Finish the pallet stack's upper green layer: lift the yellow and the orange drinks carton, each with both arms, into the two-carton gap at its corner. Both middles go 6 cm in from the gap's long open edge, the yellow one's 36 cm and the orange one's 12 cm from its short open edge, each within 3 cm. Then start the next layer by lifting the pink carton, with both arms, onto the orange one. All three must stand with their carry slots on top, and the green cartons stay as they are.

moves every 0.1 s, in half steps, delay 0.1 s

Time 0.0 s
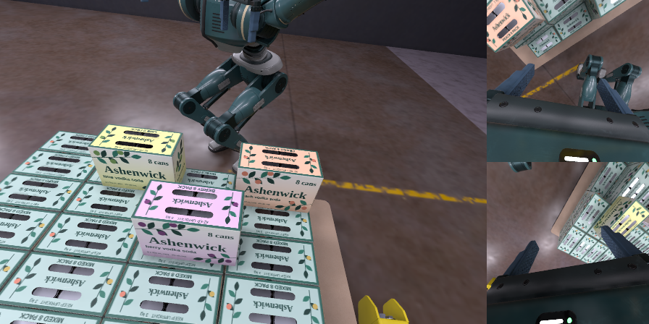C541 R421538477501600500564499423110e421498551 L500548444500600499436501577110e570508467

hold
R500506500 L500506500
R500520500e500518500 L500520500e500518500
R500536500e500536500 L500536500e500536500
R500548500e497546501 L500548500e501546498
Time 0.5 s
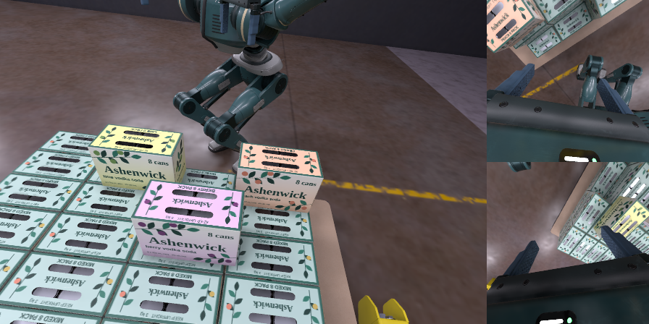C541 R421543477501600500564499423110e421502551 L500553444501600499436501577110e570512466

R500550500e497544501 L500550500e501546498
R500548500e499542502 L500546500e501544498
R500538500e502540501 L500538500e500540500
R500526500e504540498 L500528500e498536503
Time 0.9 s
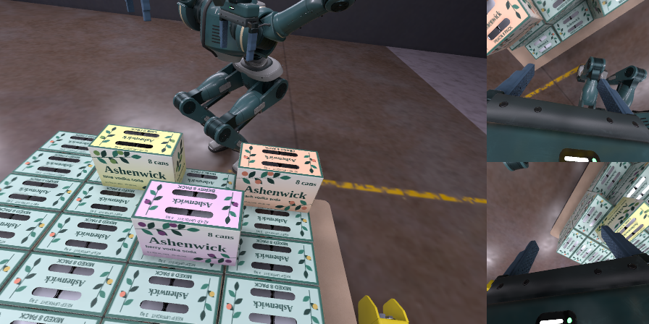C541 R422553477501600500564499423110e420511551 L500563444501600499436501577110e570522466

Re504524498
R500502500
hold
hold
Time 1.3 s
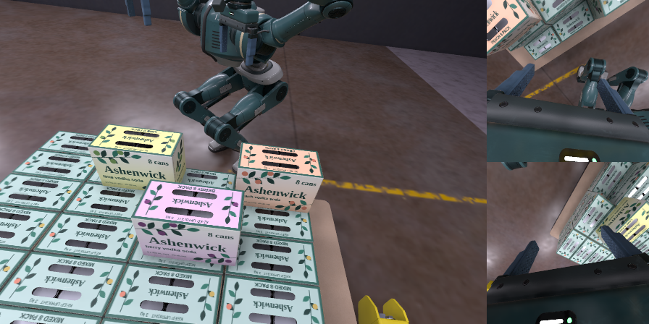C541 R422554477501600500564499423110e421514551 L500564444501600499436501577110e570524467

hold
R510512492500506493500 L511508490
R522526484498514484500 L526518478
R540546471497526475500 L545530460501496503500
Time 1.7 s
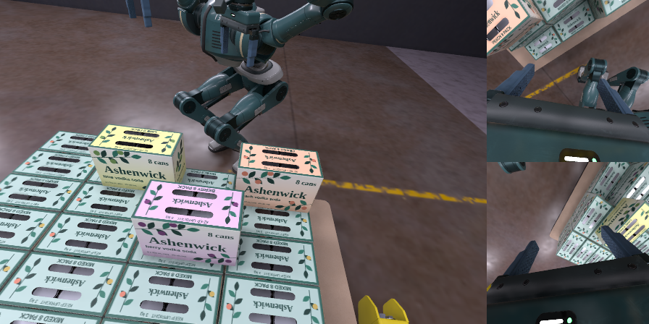C541 R424557475506600499560496420110e420515549 L503566442500600500436501576110e572527466

R553562463497536465500 L559538445501492503500e539558494
R565576451498544456500 L569548430501486506500e538538515
R571580446495548452500 L574554419502482508500e535528523
R574582441496550450500 L577554414502478508500e529528518
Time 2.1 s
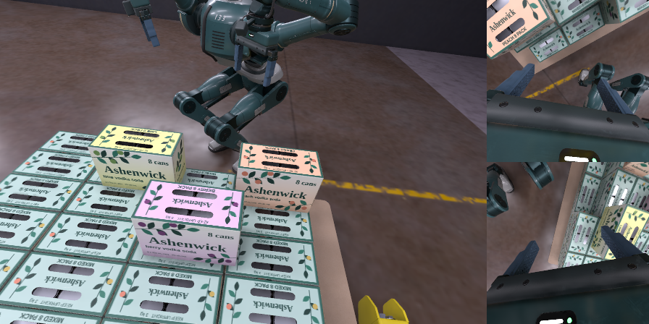C541 R437572466534594491529480407110e414523545 L517575427495600501429496570110e580537467

R574584436496550450500e471552479 L577556414502476508500e521526511
R574586433495550449500e474556478 L576554416501476510500
R572584432495550449500e475562477 L577554414501476510500
R565580435495550449500 L577554414501476510500e504532486
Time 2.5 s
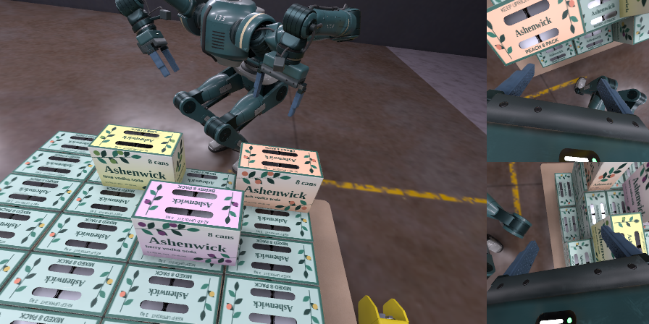C541 R452590452559576471485475404110e409535540 L533587409487599501418488556110e584542468

R562574440495550449500 L578556412502476511500
R551562450494550451500 L575556413502476511500
R545554455495552449500 L575556413502474508500
R541550458495552449500 L567558422501472510500
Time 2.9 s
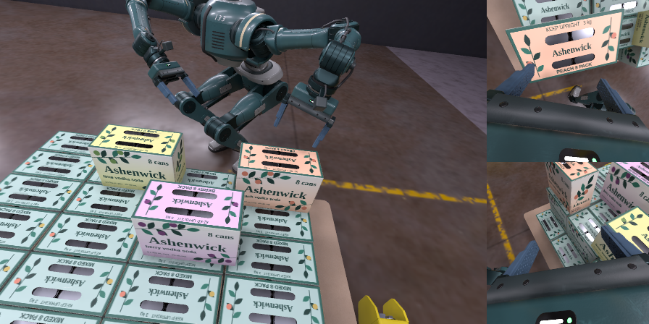C541 R464604440567550445444486418110e403552537 L549599391478598501411480541110e582550462

R538548460495550449500 L552562434501470513500
R533544464494546453500 L530562450501468513500
R528540468495542459500 L509558468503468514500
R520530477496532469500 L499544483502472511500
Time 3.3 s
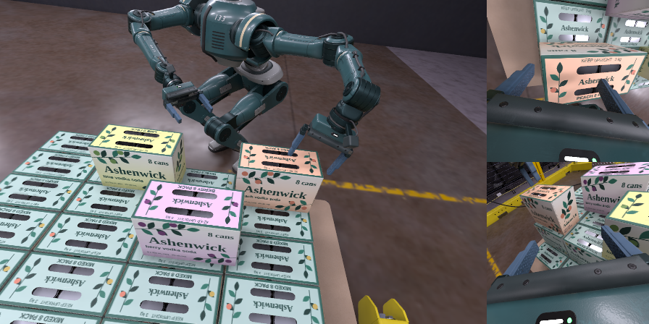C541 R471614432557527423419508442110e402579536 L556612380468595498407469520110e579558456

R510520485499522480500 L495530492500480507500
R504510493499512490500 L494516498
hold
R500500500 L500498500500500500500
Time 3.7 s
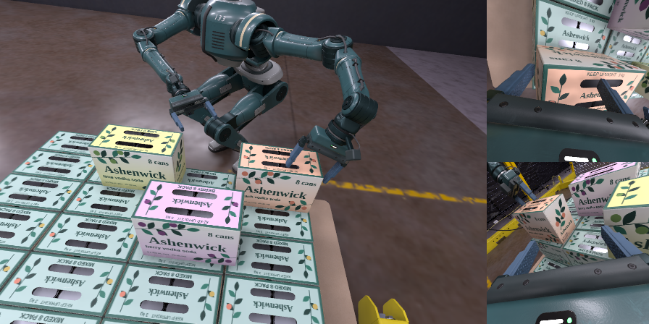C541 R473617431551521417414515451110e404589537 L555616379465594495407466511110e579558456

hold
hold
L498500499
L494500498
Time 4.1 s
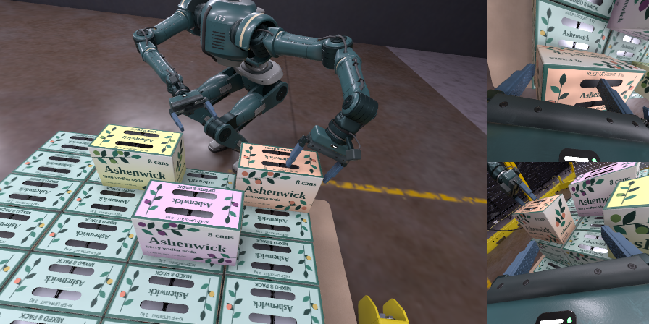C541 R473617430551521417414515451110e404589537 L555616379465594495407466511110e579558456

L487498499
L479498499
L470500502
L456500510
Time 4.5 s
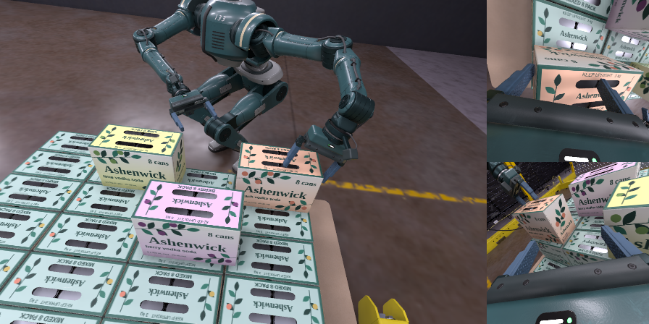C541 R473617430551521417414515451110e404589537 L553616379467594494406468511110e579558456

L440498516
L439500518
L453500515501502506500
L462498511
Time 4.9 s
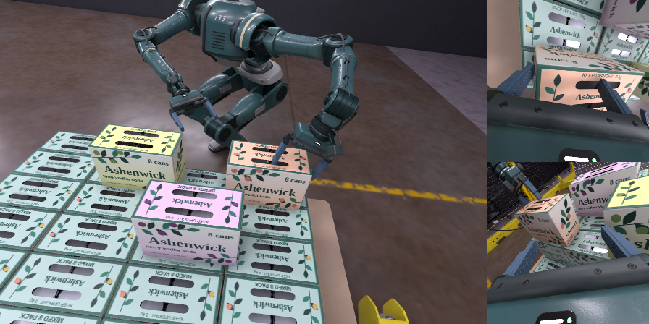C541 R473617430551521417414515451110e404589537 L544616381468594494406469511110e579557457

L474498507
L480498506
hold
hold
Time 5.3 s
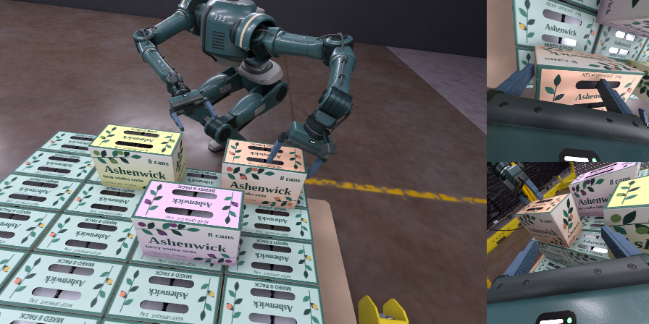C541 R473617430551521417414515451110e404589537 L542616382468594494406468511110e579557457

L477500506
L465500511501502506500
L444498516
L431498522503504507500
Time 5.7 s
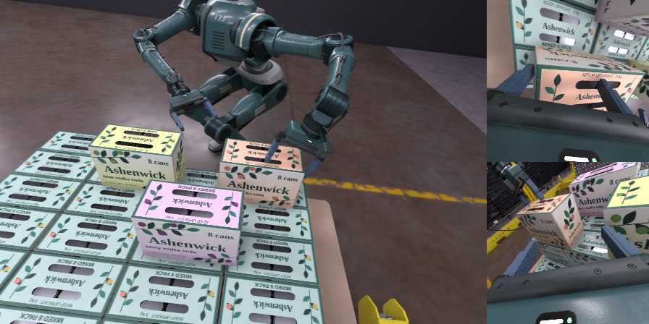C541 R473617430551521417414515451110e404589537 L538616383468595494406469512110e579557457

L422498528
L418498531
L418498535
L422498536501500506500
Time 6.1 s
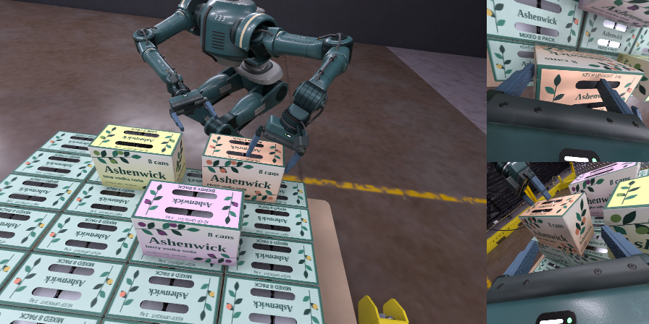C541 R473617430551521417414515451110e404589537 L524616388468594495406468513110e579557456

L430498536501498506500
L440498530501496506500
L454500523
L466500516503498507500
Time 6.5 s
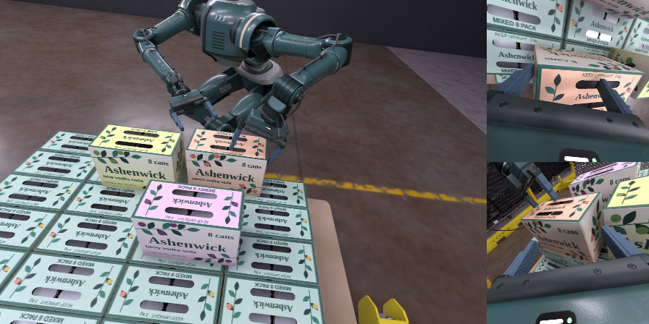C541 R473617430551521417414515451110e404589537 L514616394468594494406468511110e578557455

hold
L486500507
L487500506
hold
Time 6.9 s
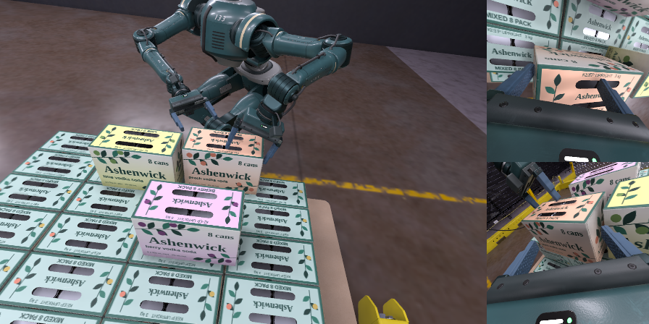C541 R473617430551521417414515451110e404589537 L513616394467594494406468511110e578557455

hold
R504500493
R508502484 L488500504
R515506474
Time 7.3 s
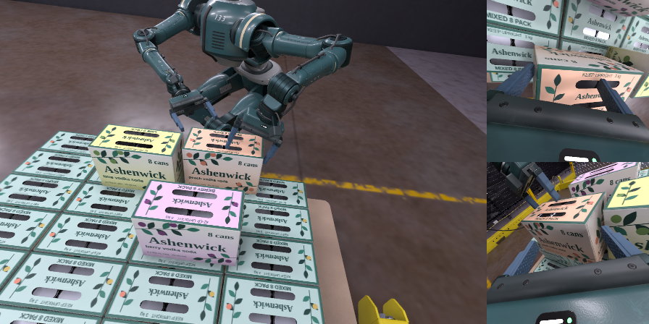C541 R474617429551521417414515451110e406589536 L513616394467594494406468511110e578558455

R519510467 L488498504502502504500
R527508465 L485498505
R534506469 L481498507501502506500
R537504476 L476498508
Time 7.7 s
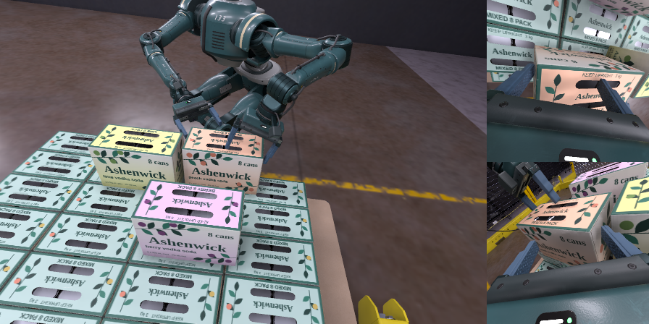C541 R478619422550522416414515452110e414590531 L513616395468595494406469511110e578558455

R545502486 L469498511
R553500491499494497500 L465496511
R560498496 L463496514
R560498498
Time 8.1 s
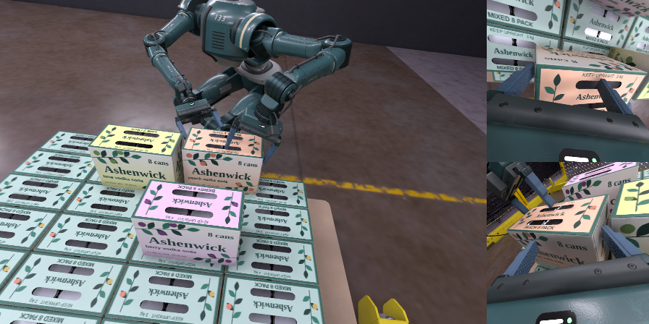C541 R478619419542523412409513460110e417590529 L512616395471595493405472510110e577558454

hold
hold
R558494502 L464490512
R556488502 L465484511
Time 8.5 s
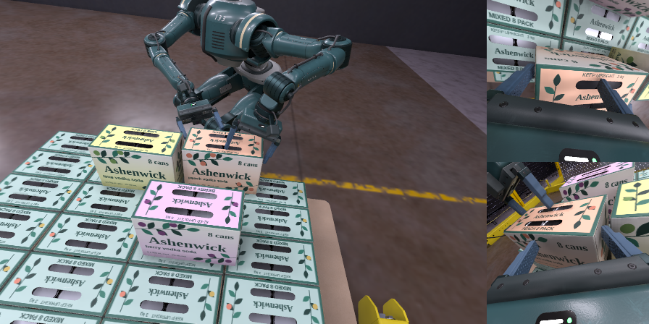C541 R478619419541523412409512461110e417590529 L512616395471596493405472511110e577558454

R554476501 L465472511
R553460503 L467456510
R554444504 L467442510
R554434504 L469440511
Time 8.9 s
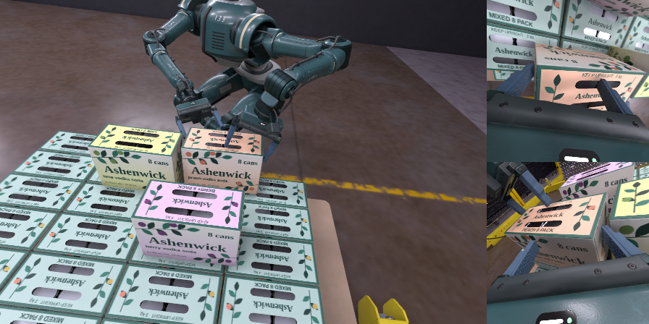C541 R478616419542524412409516461110e416585528 L512611395470595494405471510110e578558455

R553440506492476497500 L468452513
R555450507 L468462513
R555464507
hold
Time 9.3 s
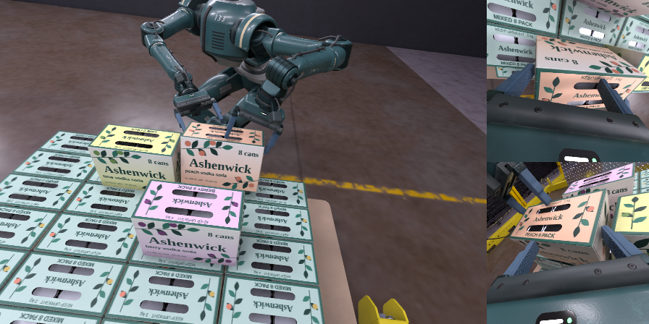C541 R478611418542525413410516461110e415578527 L512606395471595494405471511110e577558454

L469484511
hold
R557476508 L470484514
R560474517492476497500 L475484524
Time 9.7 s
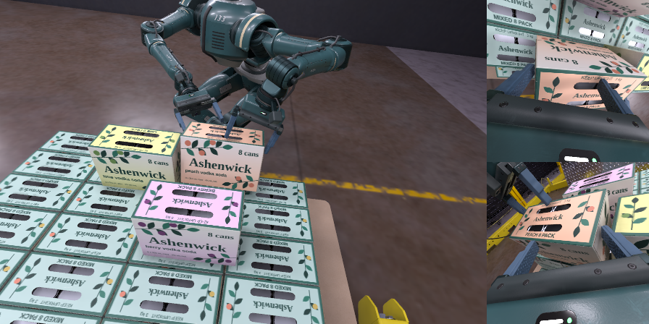C541 R478611418542525413409516461110e415578527 L512606395470595494405471511110e577558454

R566474531495474497500 L483484537501500513500
R574472548498472496500 L492484557501498513500
R579474562500472496500 L499486575502496511500
R584474576503470495500 L508484591502494511500
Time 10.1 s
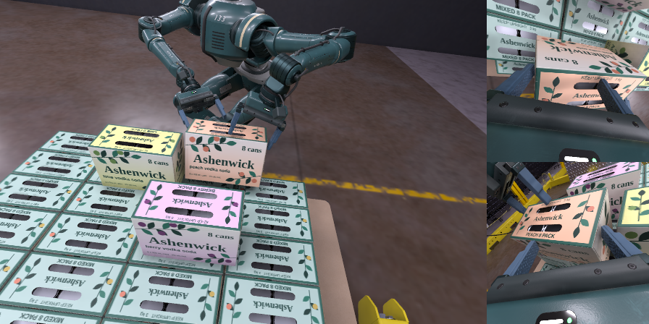C541 R481611426545530416411518459110e412572529 L516606404470595493405471509110e583550463

R587474582506468494500 L512484596502492511500
R588476585506468494500e492480505 L513488599502492511500
R583482582504468493500 L508494595502492511500
R581498571502468494500 L504510583501494513500
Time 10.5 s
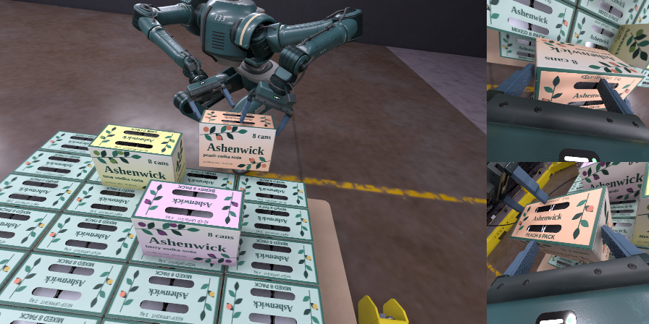C541 R488611442550538422414524456110e408564531 L524607422471595491404471502110e590541481

R575516558500470493500 L498526565501496513500
R566538538 L487548542502498511500
R560554525 L480564528
R556562512 L476574515
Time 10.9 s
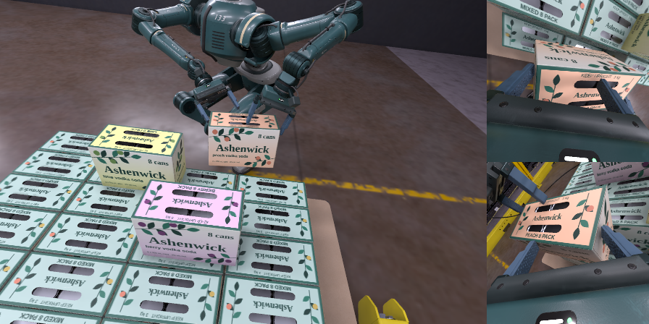C541 R492622449553541426415526454110e407573532 L529619430471595490404471500110e591539487

R554562509 L474574512
R552556507 L471568508
R552544507 L470558507
R552526507 L470540507
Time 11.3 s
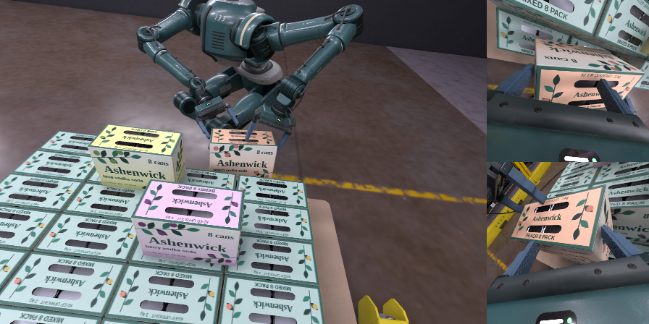C541 R493639449553541426415526453110e409589533 L529636430471595490404471500110e590542479

R552508507 L470522507
R551490509 L469504508e503518492
R550480508
hold
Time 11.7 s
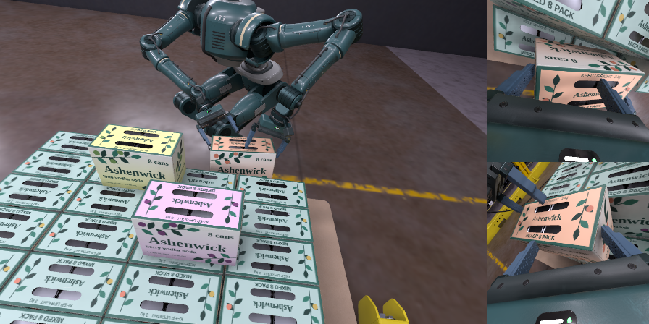C541 R493644449554541426416526453110e410593534 L530640430471595490404471499110e589544477

hold
R552478507 L469494504
R554486504 L470502502
R557498501 L471514500
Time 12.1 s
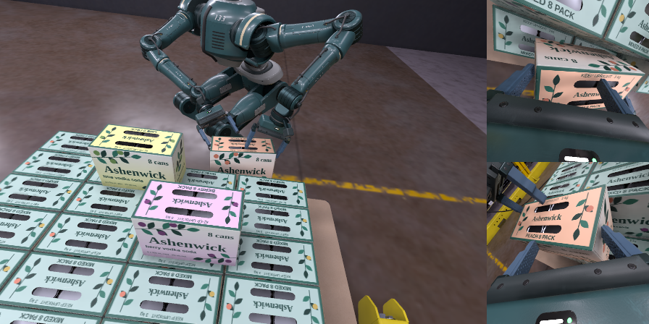C541 R493645448553541426416526453110e411594534 L530642429471595490404471499110e589545476

R558506499 L472522499
R560510498 L473528497
R562508497 L474526495
R560506496 L471524493
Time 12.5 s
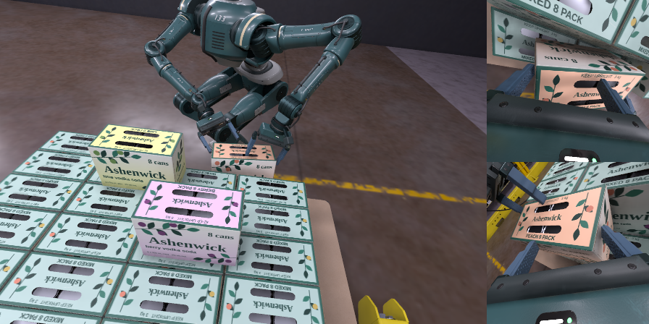C541 R495653446554542427416526453110e416601534 L531649427471595490404471499110e588548471

R556502494 L469520492
R555496492 L468512491
R551500495 L465510492
R548502500 L466508494
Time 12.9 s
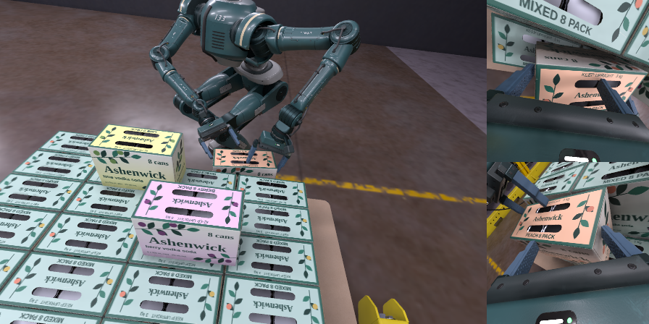C541 R495656442554540426416523451110e420605534 L532654423471595489404471499110e586551467

R542502505 L468506501
R531500511 L476502504
R521500516502484489500 L487500506
R506500516 L497500505
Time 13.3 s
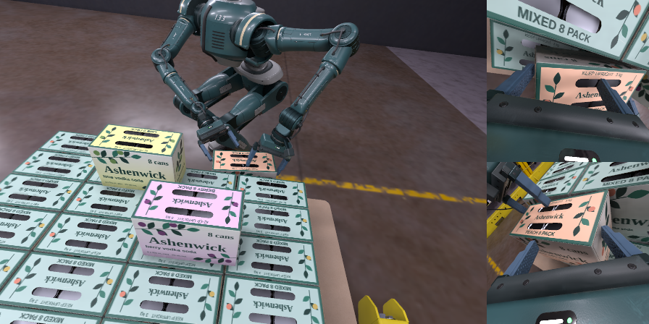C541 R495657442556538427417523449110e420607535 L532655422469595489405469500110e586552467

R495500516 L507500504
R488498511 L514500500
R484498506 L514498497
hold
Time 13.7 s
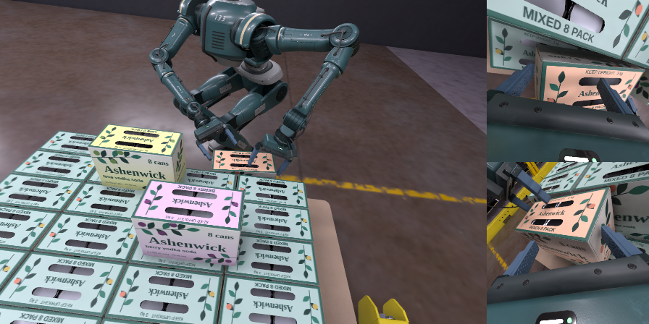C541 R493656444561537429421526445110e417607537 L534655422466594491406466500110e587552468

hold
hold
R488486497 L500498500
R474472495 L500494500
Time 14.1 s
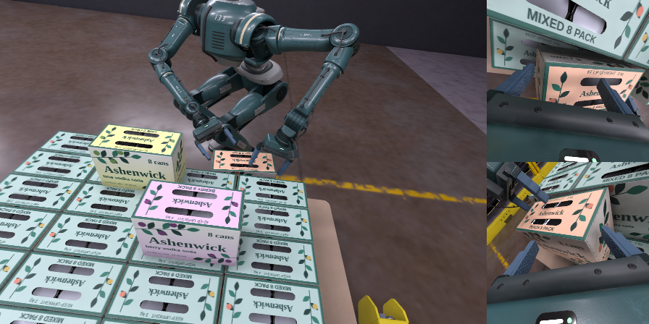C541 R492655444561537430421527445110e416606537 L534655422466594491406466500110e588552469

R454450494 L502486501
R439432492 L500480500497500498500
R422416485500502500500 L498468499494496494500
R417412485 L494458501491492487500
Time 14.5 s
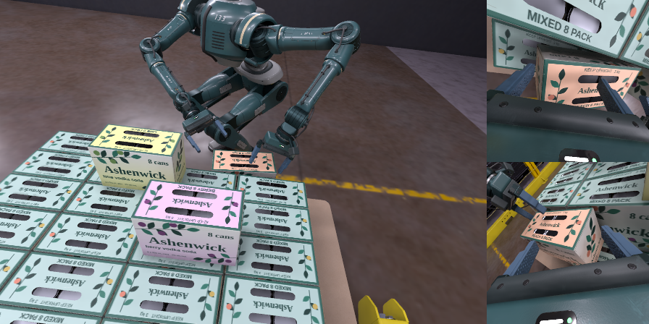C541 R479642442561537429420527446110e406593537 L534651422468594488405468499110e588550471

R414408485 L480452509487490480500e490458505
R417410485 L467454514481488474500e488466500
R422414485500502500500 L455464521477484469500e491506485
R423418486 L446472525473482464500e488544459
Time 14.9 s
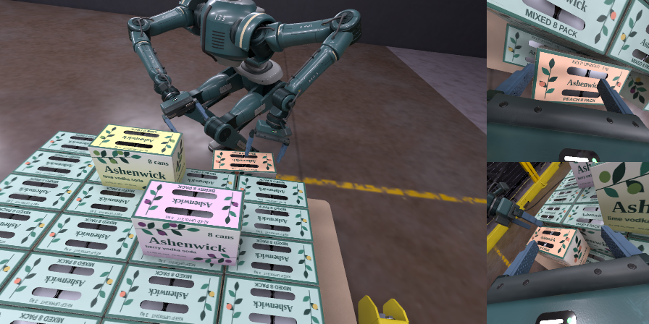C541 R461623438560537429420527446110e397576540 L528642425488596475401486494110e586545470

R427424484503502499500 L437478524471480464500e469576426
R426432481503504499500 L433486531471480464500
R430440479501506498500 L433492533473482468500
R448464481500506500500e500470504 L453496525481486478500
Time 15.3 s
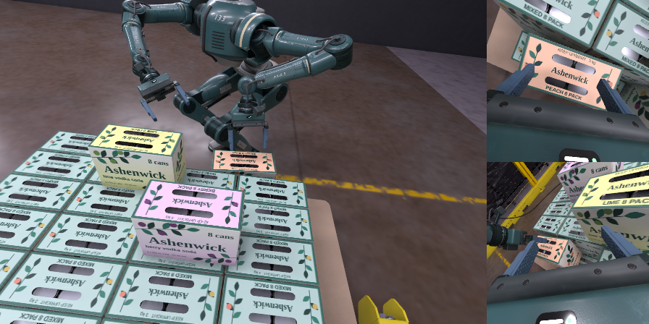C541 R446608435558537428419528449110e394563543 L514638432517588456402509481110e575564452

R468482484500506500500 L473500516488492485500
R481492488500504500500 L485502509492494490500
R479494489501506498500 L484502511495496492500
R479494489501506498500 L484502511495496492500
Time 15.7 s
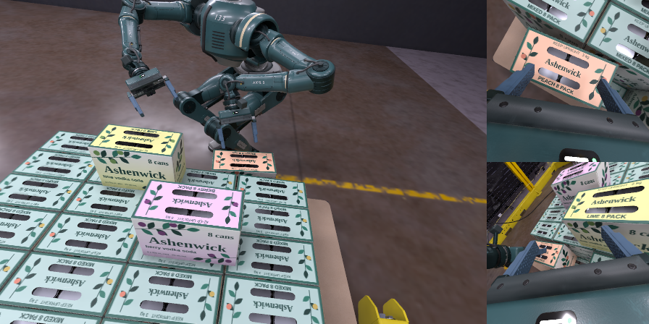C541 R440605432555537425417529452110e395561542 L509638434526583451404515475110e566576444

R479494489500506500500 L484502511494496491500
R479494489500504500500 L484502511494496491500
R480492487500504500500 L480504513495496492500e452520479
R480492487501506498500 L479504515495496492500e445496472
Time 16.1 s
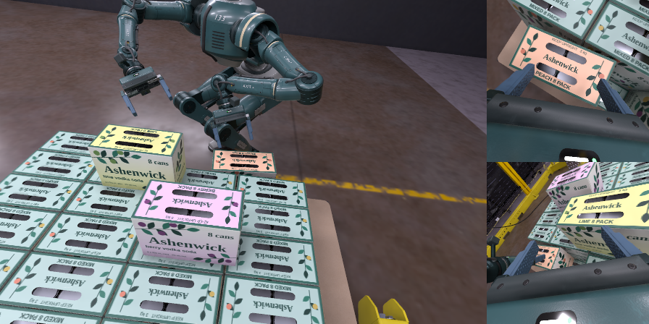C541 R435603429553537424415529455110e395561542 L506639437533580449406520471110e557583441

R478492486501506498500 L481500511494496491500e431478470
R468494479503510499500 L480502513491496487500e415466466
R461496472503512499500 L473504516490494486500e396460466
R457496470501514498500 L472506518490492486500e386468477
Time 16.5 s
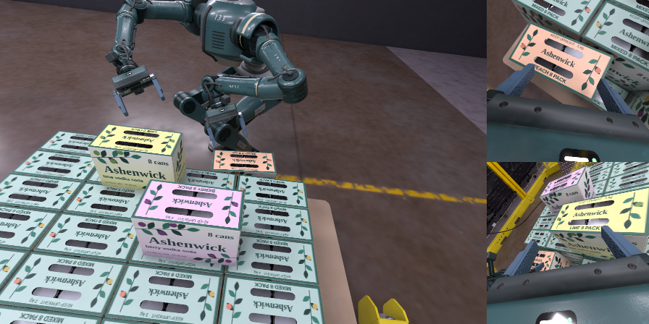C541 R429602425548538421413530462110e397560540 L500640440540574446409525467110e539577433

R457500470501514498500 L471508519490492486500e393478486
R456498469501516498500 L470510521488492485500e389486495
R442504460504520498500 L463526524488492482500e377502507
R431516451505524496500 L458548528486490481500e366522521
